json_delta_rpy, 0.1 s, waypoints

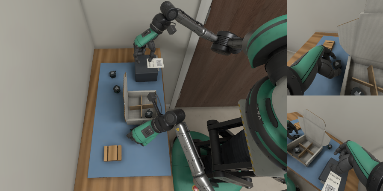R 460 -302 172, -5 25 -97, 97 26 1, 21, tips 15 22 124, 16 72 125, 7 43 74, -10 40 66, -21 39 59. L 481 -21 44, 29 -31 -91, -74 -68 0, 24, tips 15 -20 124, 15 -74 126, 6 -43 74, -10 -41 66, -21 -39 60. Base. Camera 437 240 799, 2 -50 -87, -100 -6 1

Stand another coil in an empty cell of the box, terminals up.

{"right": {"position": {"x": 0.1, "y": 0.8, "z": 0.1}, "rotation": {"roll": 0.0, "pitch": -0.3, "yaw": 0.5}, "thumb": {"thumb_x": 0.1, "thumb_y": -0.5, "thumb_z": 0.3}, "index": {"index_x": 0.0, "index_y": 0.3, "index_z": 0.3}, "middle": {"middle_x": 0.0, "middle_y": 0.1, "middle_z": 0.2}, "ring": {"ring_x": 0.0, "ring_y": 0.1, "ring_z": -0.3}, "little": {"little_x": 0.6, "little_y": 0.2, "little_z": -0.7}}, "left": {"position": {"x": 0.1, "y": -0.1, "z": -10.7}, "rotation": {"roll": -0.1, "pitch": -0.4, "yaw": -0.7}, "grip": 0.26, "thumb": {"thumb_x": -0.3, "thumb_y": 0.7, "thumb_z": 0.0}, "index": {"index_x": -0.2, "index_y": 0.4, "index_z": 0.0}, "middle": {"middle_x": 0.1, "middle_y": 0.3, "middle_z": 0.2}, "ring": {"ring_x": -0.1, "ring_y": 0.1, "ring_z": -1.4}, "little": {"little_x": -0.5, "little_y": -0.1, "little_z": -0.4}}}
